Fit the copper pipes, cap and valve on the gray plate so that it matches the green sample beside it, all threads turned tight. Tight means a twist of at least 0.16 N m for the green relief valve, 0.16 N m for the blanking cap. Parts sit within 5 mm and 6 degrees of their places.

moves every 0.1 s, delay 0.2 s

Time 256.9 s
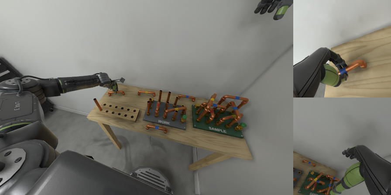C548 R584509339500600500534500594096t515488623i521606624m504606625r487607622l472604602e601507260 L439635386500600499514499401011t514466624i523440626m506439625r490460560l479460554e395560306

L501497498
L504488497t502484495r499499498l500499499
L509477495500501500500
L521471489500503500500
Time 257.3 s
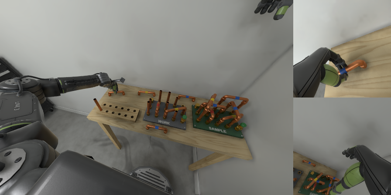C548 R584509339500600500534500594096t515488623i521606624m504606625r487607622l472604602e601507260 L439635386500600499514499401011t514466624i523440626m506439625r491460558l479460553e395560306

L533469483500505500500r500498499l500499499e503489504
L540472479500506500500
L543475478500506501500
L544477478500506500500
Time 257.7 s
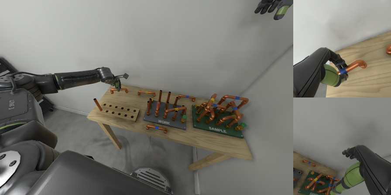C548 R585509339500600500534500594096t515488623i521606624m504606625r487607622l472604602e601506260 L450623381500600500509500400011t514466624i523440626m506440625r490458556l478459551e395556306

L545478477500506500500
L545480477500506500500e519493516
L545481477500506500500e522491516
L545483477500506500500e525492517
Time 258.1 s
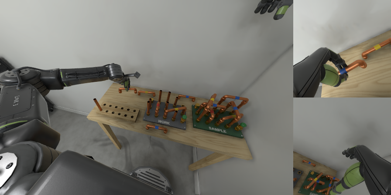C548 R584509339500600500534500594096t515488623i521606624m504606625r487607622l472604602e600506260 L469614372500600500500500400011t514466624i523440626m506440625r490458556l478458551e399554311

L546484476499506500500e527493517
L546484476499506500500
L546486477500506500500
L547488477500507500500
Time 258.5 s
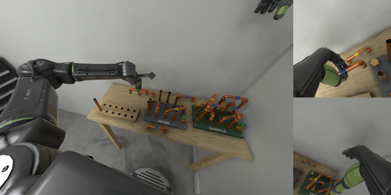C548 R584509339500600500534500594096t515488623i521606624m504606625r487607622l472604602e600506260 L491606361499600499490499401011t514466624i523440626m506440625r490458556l478458551e413549320

L546490476500507500500e539495514
L543494478500506500500e536494511
Re500500501 L537499480500505500500e534498509
L525506486500504500500e523505506
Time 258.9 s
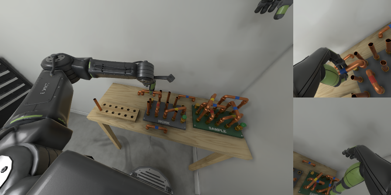C548 R584509339500600500534500594096t515488623i521606624m504606625r487607622l472604602e600506260 L509602352499600500481499402011t514466624i523440626m506440625r490458556l478458551e425548325

L514508493e514504503
L504509497
L500502498500500499500
hold
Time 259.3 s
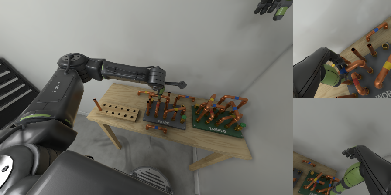C548 R584509339500600500534500594096t515488623i521606624m504606625r487607622l472604602e600506260 L518606348499600500476499403011t514466624i523440626m506440625r490458556l478458551e436548328

hold
hold
hold
L499499500
L498499500
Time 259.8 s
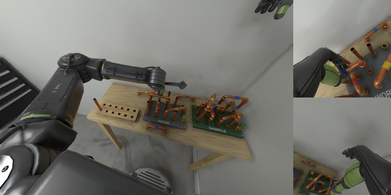C548 R584509339500600500534500594096t515488623i521606624m504606625r487607622l472604602e600506260 L519606347500600500476500403011t514466624i523440626m506440625r490458556l478458551e436549328

hold
hold
hold
hold
L500500498501500500500
